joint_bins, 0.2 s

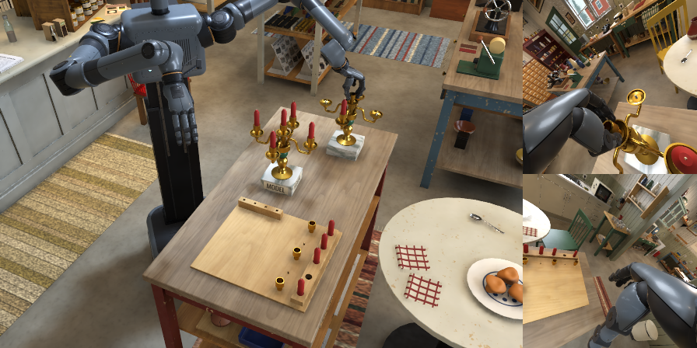R joints 79 45 -47 90 -123 91 -127, 607 -25 424, 0 0 -100, 100 0 0, 96, tips 17 -13 122, 29 106 123, 6 107 125, -18 107 121. L joints 64 124 -91 96 -107 64 -87, 344 674 269, 1 0 -100, 9 -100 0, 22, tips 21 -28 123, 25 -67 124, 6 -68 124, -13 -41 59. Torso joints 796. Base. Camera 1791 -181 1205, -74 24 -63, 31 95 0

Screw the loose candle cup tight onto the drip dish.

128 128 128 128 128 128 128 255 128 128 128 128 128 128 128 128 128 128 128 128 129 131 131 129 130 132 124 99 126 135 128 129 122 128 128 122 128 128 129 131 128 128 128 128
